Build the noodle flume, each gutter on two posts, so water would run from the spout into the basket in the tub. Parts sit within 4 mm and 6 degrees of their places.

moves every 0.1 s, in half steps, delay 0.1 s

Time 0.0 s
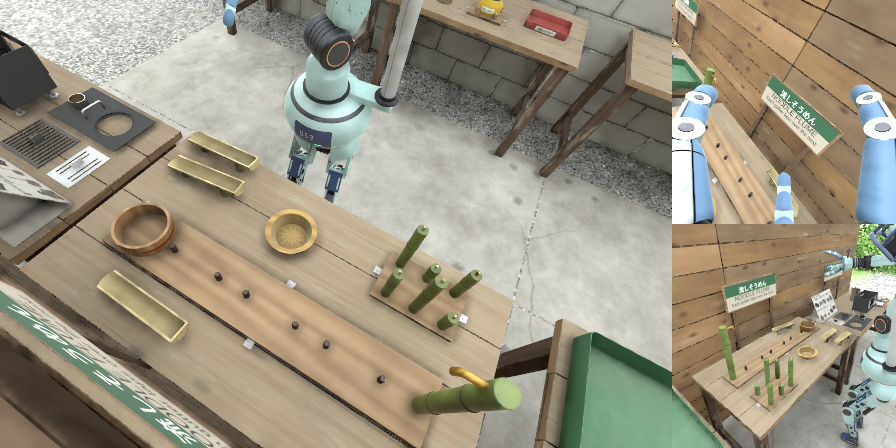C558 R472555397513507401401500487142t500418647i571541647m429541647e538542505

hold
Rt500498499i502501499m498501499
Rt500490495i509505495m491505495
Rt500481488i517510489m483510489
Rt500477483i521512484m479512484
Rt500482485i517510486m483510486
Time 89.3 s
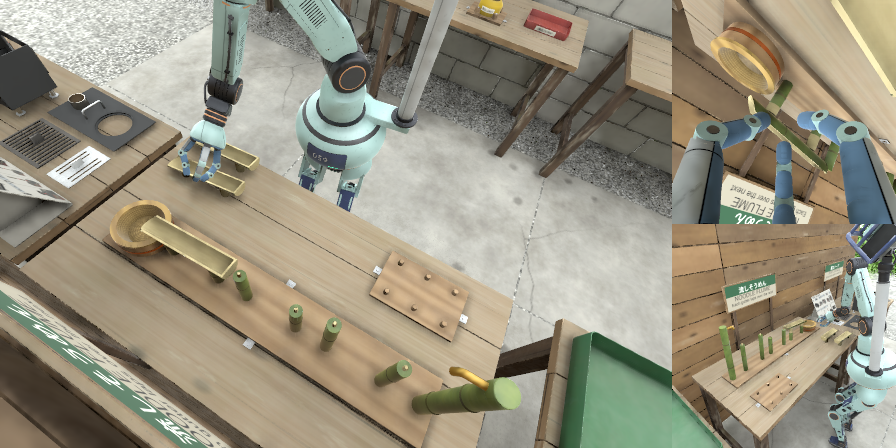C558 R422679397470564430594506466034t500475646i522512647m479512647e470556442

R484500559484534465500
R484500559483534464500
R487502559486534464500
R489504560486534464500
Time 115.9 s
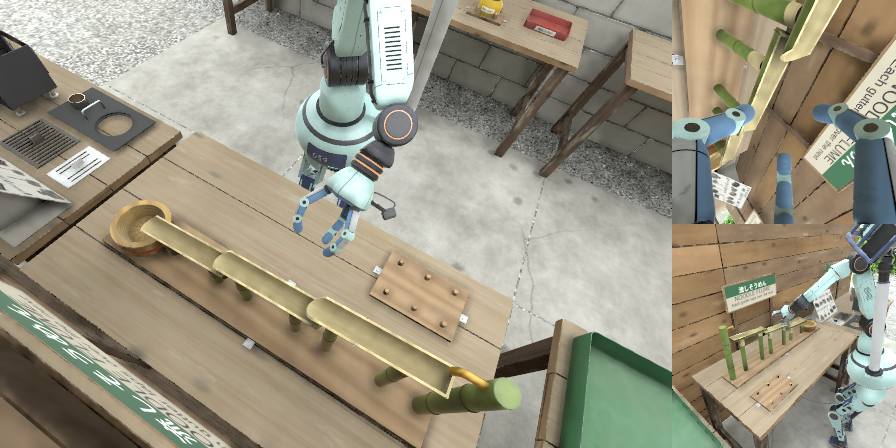C558 R505634329451563440456422455069t500457646i537521647m463521646e521543435

R416488555502520503500
R417488557501520502500
R417490557501520502500
R417490557500520504500
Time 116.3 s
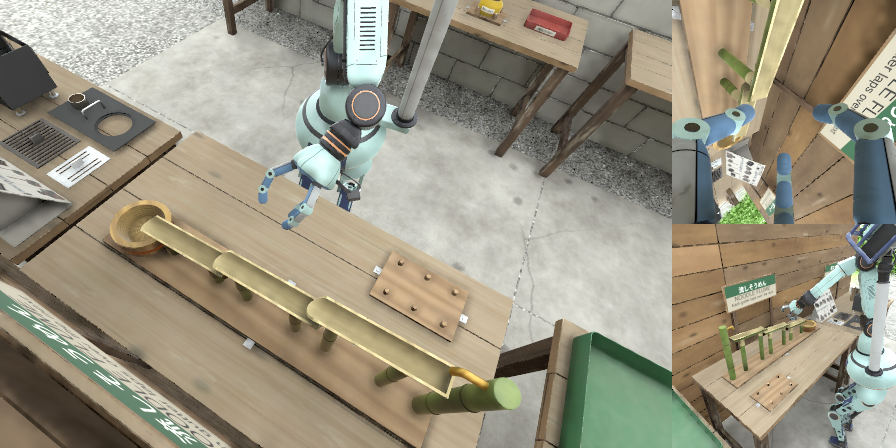C558 R487632341442562447452422460069t500457646i537521647m463522646e517540443

R417488557500520504500
R416488558500522504500
R417488557499524503500
R417490557499524503500
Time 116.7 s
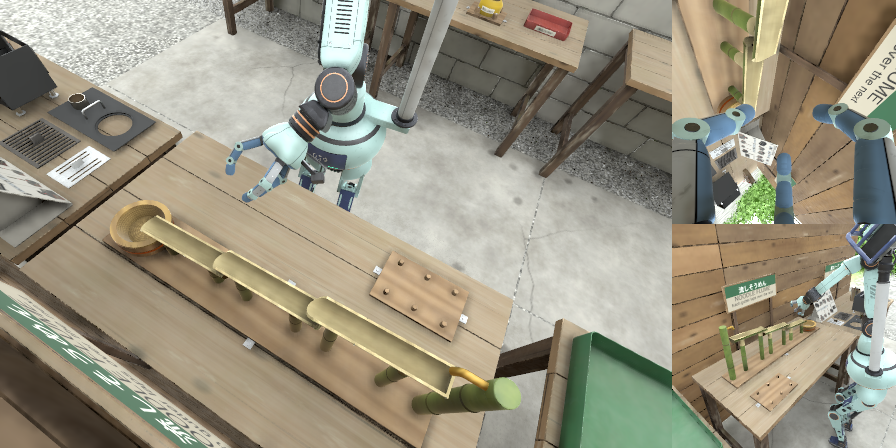C558 R468629354433561457448421468069t500457646i537521647m463522646e516539450

R418490554500524504500
R425490550500522504500
R440492540500518504500
R459494529499514503500
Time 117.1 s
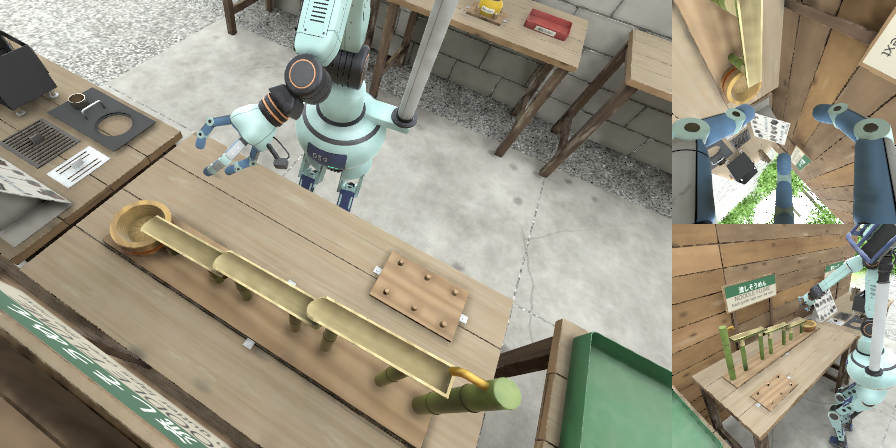C558 R450627366426559469445419477069t500457646i537521647m463522646e516538453

R479496515
hold
R500500500
hold
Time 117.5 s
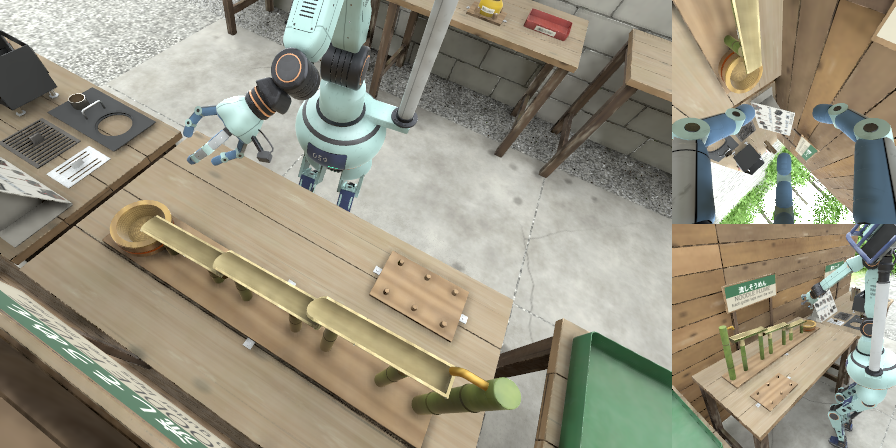C558 R444626370423558473445419481069t500457646i537521647m463522646e515538453

hold
hold
hold
hold
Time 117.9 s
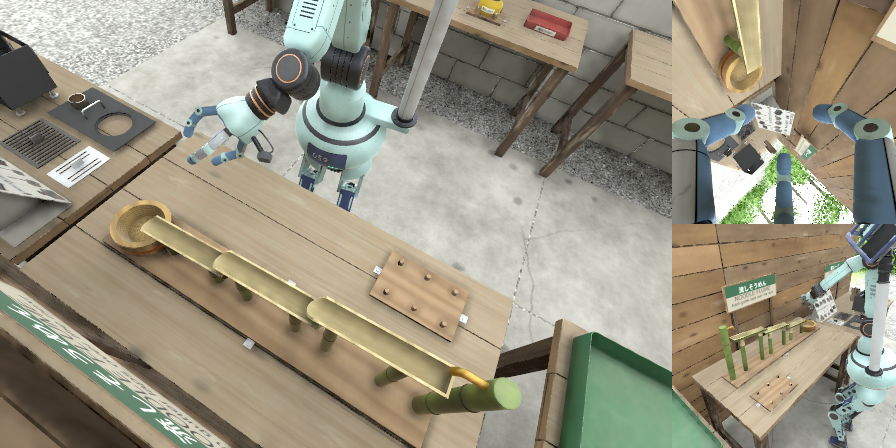C558 R444626370423558473445419481069t500457646i537521647m463522646e515538453

hold
hold
hold
hold
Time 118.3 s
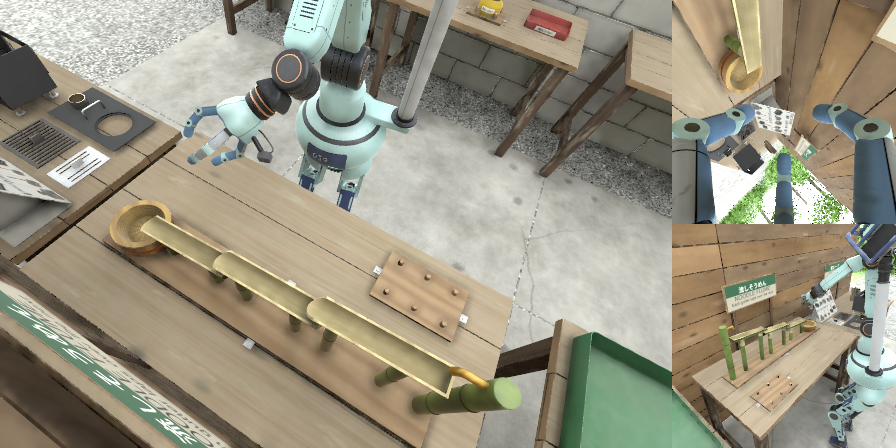C558 R444626370423558473445419481069t500457646i537521647m463522646e515538453

done
